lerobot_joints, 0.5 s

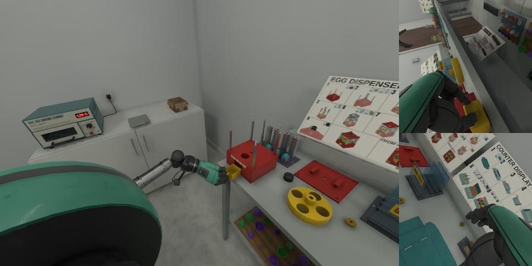R joints 90 95 -64 105 98 -71 -3, 455 -437 1086, 0 1 -100, 97 25 0, 96, tips 15 -12 123, 21 106 124, 4 106 125, -13 107 122, -28 104 102. L joints -11 46 14 102 108 -57 -145, 475 328 839, 85 -17 -49, 21 98 2, 5, tips 18 -31 124, 17 -58 125, 6 -45 63, -10 -43 56, -22 -41 51. Torso joints 246. Base. Head 45 26. Camera 117 66 1322, 57 64 -51, 71 -70 -9
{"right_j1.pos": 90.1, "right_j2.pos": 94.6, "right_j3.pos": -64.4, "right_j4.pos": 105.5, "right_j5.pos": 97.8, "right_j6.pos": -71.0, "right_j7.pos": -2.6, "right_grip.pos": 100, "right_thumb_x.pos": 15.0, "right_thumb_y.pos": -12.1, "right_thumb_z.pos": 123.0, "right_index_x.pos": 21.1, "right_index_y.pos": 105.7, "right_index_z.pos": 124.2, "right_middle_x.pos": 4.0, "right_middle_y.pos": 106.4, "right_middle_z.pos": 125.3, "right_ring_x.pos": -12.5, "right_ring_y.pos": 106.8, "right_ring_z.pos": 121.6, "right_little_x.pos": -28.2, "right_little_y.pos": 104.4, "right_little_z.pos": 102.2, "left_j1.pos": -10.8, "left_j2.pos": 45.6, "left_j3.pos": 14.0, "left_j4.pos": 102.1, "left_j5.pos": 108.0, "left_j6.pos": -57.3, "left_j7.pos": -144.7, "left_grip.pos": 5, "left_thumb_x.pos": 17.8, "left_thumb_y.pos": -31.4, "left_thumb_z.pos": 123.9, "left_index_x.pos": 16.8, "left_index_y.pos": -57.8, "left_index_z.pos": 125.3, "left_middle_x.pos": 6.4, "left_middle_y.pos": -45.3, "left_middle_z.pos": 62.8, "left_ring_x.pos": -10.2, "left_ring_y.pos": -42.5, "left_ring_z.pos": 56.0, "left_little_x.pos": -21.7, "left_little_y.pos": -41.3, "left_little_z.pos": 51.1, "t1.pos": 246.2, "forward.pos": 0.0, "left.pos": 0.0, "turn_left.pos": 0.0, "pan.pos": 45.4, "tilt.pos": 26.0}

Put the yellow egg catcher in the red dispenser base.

{"right_j1.pos": 90.0, "right_j2.pos": 94.0, "right_j3.pos": -64.4, "right_j4.pos": 104.8, "right_j5.pos": 97.6, "right_j6.pos": -71.1, "right_j7.pos": -2.7, "right_grip.pos": 100, "right_thumb_x.pos": 14.9, "right_thumb_y.pos": -12.0, "right_thumb_z.pos": 123.1, "right_index_x.pos": 21.1, "right_index_y.pos": 105.6, "right_index_z.pos": 124.3, "right_middle_x.pos": 3.9, "right_middle_y.pos": 106.3, "right_middle_z.pos": 125.3, "right_ring_x.pos": -12.6, "right_ring_y.pos": 106.7, "right_ring_z.pos": 121.6, "right_little_x.pos": -28.2, "right_little_y.pos": 104.3, "right_little_z.pos": 102.2, "left_j1.pos": -6.4, "left_j2.pos": 46.0, "left_j3.pos": 11.0, "left_j4.pos": 98.6, "left_j5.pos": 108.6, "left_j6.pos": -59.1, "left_j7.pos": -145.9, "left_grip.pos": 0, "left_thumb_x.pos": 19.8, "left_thumb_y.pos": -57.4, "left_thumb_z.pos": 113.7, "left_index_x.pos": 21.1, "left_index_y.pos": -31.6, "left_index_z.pos": 113.1, "left_middle_x.pos": 6.3, "left_middle_y.pos": -44.8, "left_middle_z.pos": 63.0, "left_ring_x.pos": -10.3, "left_ring_y.pos": -42.8, "left_ring_z.pos": 55.6, "left_little_x.pos": -21.2, "left_little_y.pos": -41.3, "left_little_z.pos": 51.2, "t1.pos": 246.0, "forward.pos": 0.0, "left.pos": 0.0, "turn_left.pos": 0.0, "pan.pos": 45.4, "tilt.pos": 26.0}
